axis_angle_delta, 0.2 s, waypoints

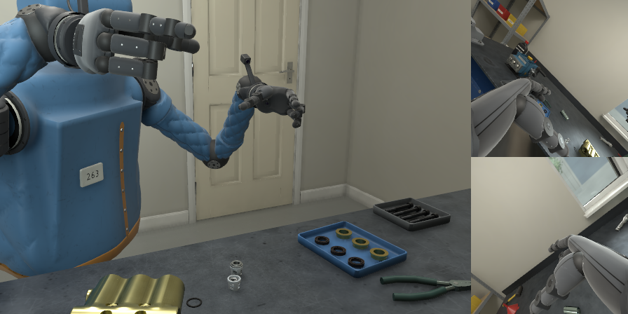R 533 -338 354, 92 36 -17, 38 -93 5, 71, tips 17 -13 122, 29 105 124, 6 44 75, -13 40 67. L 495 137 211, 3 -99 -17, -100 -3 0, 96, tips 17 13 122, 29 -106 124, 6 -102 125, -18 -105 122. Camera 757 -779 365, -34 90 -27, 94 35 0

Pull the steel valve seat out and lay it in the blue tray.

right gripper: 7.1; thumb: 0.0 0.0 0.0; index: 0.0 0.0 0.0; middle: 0.0 0.0 0.0; ring: 0.0 0.0 0.0
left position: 0.0 0.0 0.0; rotation: -0.16 -0.99 0.03 0.1; gripper: 7.5; index: 0.0 0.1 0.0; middle: 0.0 5.5 -3.6; ring: 0.5 6.3 -3.2
